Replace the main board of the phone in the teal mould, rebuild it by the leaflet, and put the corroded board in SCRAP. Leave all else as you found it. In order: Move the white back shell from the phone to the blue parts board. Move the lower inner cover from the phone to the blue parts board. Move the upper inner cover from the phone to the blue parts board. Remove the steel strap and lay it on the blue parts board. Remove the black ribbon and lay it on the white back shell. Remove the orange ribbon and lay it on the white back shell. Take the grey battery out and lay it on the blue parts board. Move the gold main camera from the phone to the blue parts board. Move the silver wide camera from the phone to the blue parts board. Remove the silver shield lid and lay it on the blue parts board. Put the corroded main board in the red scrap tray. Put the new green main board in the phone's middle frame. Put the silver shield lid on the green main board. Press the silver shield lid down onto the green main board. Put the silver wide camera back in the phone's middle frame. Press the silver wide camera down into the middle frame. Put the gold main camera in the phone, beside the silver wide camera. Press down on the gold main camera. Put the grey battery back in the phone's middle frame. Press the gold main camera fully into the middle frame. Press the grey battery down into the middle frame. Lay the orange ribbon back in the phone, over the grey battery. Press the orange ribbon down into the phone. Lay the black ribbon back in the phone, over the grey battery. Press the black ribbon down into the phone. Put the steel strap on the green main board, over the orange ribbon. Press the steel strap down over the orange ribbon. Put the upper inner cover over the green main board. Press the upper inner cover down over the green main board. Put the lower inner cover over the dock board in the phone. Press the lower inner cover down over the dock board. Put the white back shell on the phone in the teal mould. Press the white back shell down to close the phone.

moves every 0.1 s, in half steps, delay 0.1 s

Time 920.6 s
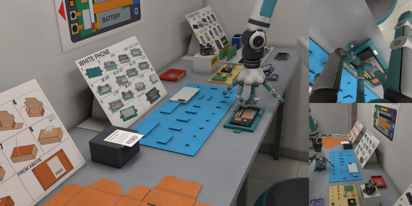C523 R586638555500600500453500412011t500486632i612464630m508511633r492511632l388464629e626482563

hold
hold
hold
Rt500497503m501503503r498503503
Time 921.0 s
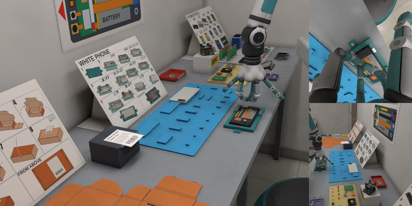C523 R586635554500600500453500412012t500486632i611464631m509511633r492511633l387463629e628481563

Rt500480513m511515512r489515512
Rt500455518m524533517r476533517
Rt500440513m536549513r464549513
Rt500446502m533545503r467545503
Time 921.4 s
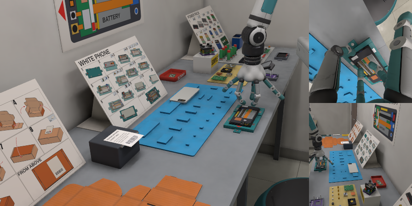C523 R586635554500600500453500412065t500456649i611464631m523532648r477532647l387463629e628481563

Rt500465496m522531497r477531497
Rm512516496r488517496
hold
Rm502503499r498503499
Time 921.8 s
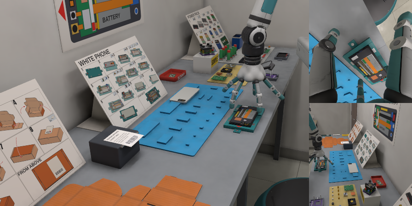C523 R586635554500600500453500412158t500411647i611464631m552571647r448571647l387463629e628481563

R501498502t500503500r500500499
R488496513500512500500t500509500m497497500r503496500
R467496528500526500500t500512500m495494500r504494500
R443494544500542500500t500511500m494492500r506492500
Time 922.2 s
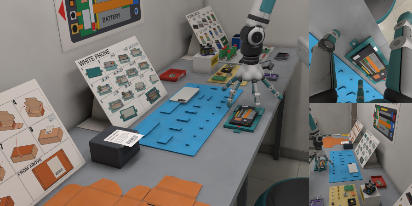C523 R584635556500600500448500415155t500417647i611464631m551571647r449570647l387463629e628481564

R425492557500556500500t500507499m494492499r506492499
R413492569502566501500t500505499m494492499r506491499
R405492575502570501500t500504500m494492500r506491500
R403490576502572501500t500504500m494491500r506491500
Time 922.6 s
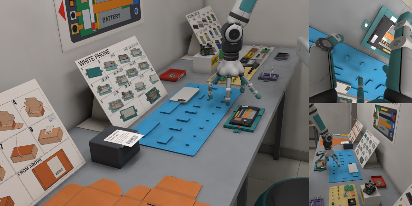C523 R566634569500600500416500445131t500427646i611464631m543560647r457560646l387463629e621484569

R403488576502574501500t500506500m494491500r507491500
R403488576501574502500t500507500m494491500r507491500
R403490576501574502500t500508500m494491500r503496500
R408490573502570501500t500507500m497496500r503496500
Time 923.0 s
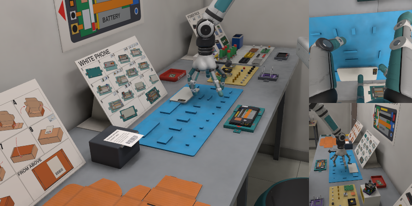C523 R544632586501600500400501499110t500434647i611464631m536550647r464549646l387463629e611491577

R414492567502564501500t500507500m497496500r503496500
R432496553501552502500t500499500m499499500r501498500
R453502539501536502500t500509499i499500500m492489498r507490499l501500502
R477502522501520502500t500501500i502499498m499499500r501499500l500500501
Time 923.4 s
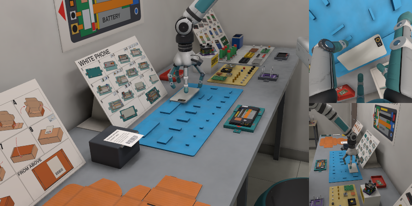C523 R527631599501600501409501542100t500439647i611464631m533545647r467546647l387463629e602500583

Rt500504500i502499498
hold
hold
Rt500501500l499500499
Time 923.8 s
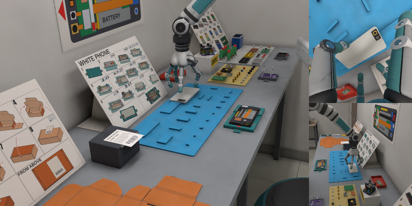C523 R525631600500600501412500548094t500444647i612463630m532544647r468544646l388464630e601502585

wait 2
R502514501
R504530501l498499498
R504538501
R504538501
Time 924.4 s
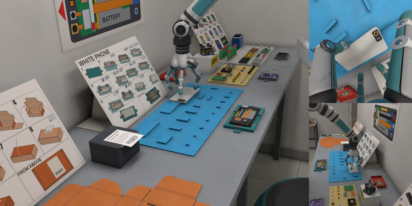C523 R525635600500600501412500547094t500444647i613463629m532544647r468545646l389464631e599504585

R502528501l499500499
R502518501
R502510501
R502506501
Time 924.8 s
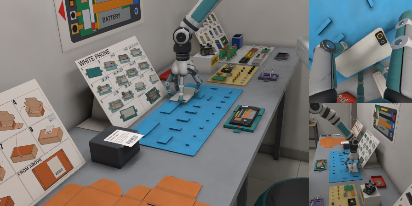C523 R525642600500600501412500547094t500444647i613463629m532544647r468545646l388464630e597507585

Rl498499498
R502500501
hold
Rl500500499
Rt500502500m499499500r501498500
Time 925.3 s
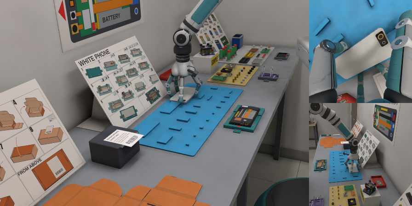C523 R525643600500600501412500547094t500444647i613463629m532544647r468545646l387463629e596508585

Rt500505500m497496500r503496500
Rt500508500m495493500r505493500
Rt500510500m493491500r506491500
Rt500505500m498498500r502498500
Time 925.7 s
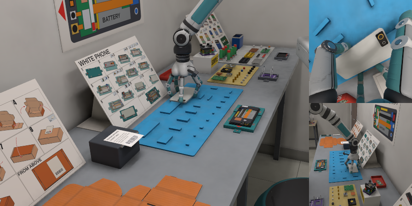C523 R525643600500600501412500547086t500449647i613463629m530541647r470542647l388464629e596508585

Rt500503499i499501501m499498499r501498499l500500501
Rt500507498i496502504m498496498r502496499l503501503
Ri493502506m498495499l506502505
Rt500508498m497494499r503494499l506502505
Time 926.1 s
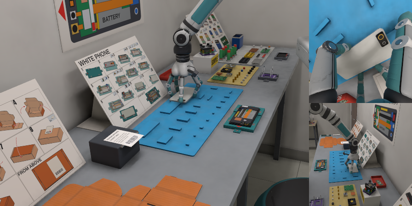C523 R525643600500600501412500547083t500450647i611464631m529540646r471540646l389464630e596508585

Ri494502505l506502505
R501496502i494502505l506502505
R501494502t500507499i494502505l506502505
R502494501i495502504m498494499l506502504
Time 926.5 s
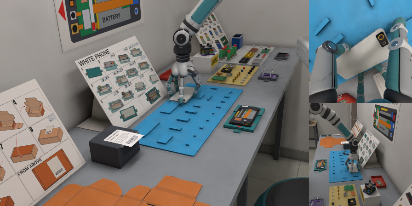C523 R525642601500600501412500547083t500450646i603466637m528540646r472540646l396466636e596508585

R502494501i497501502r502494499l506502504
R502494501t500508499l507502504
R502490501l507502504
R502484501l507502504
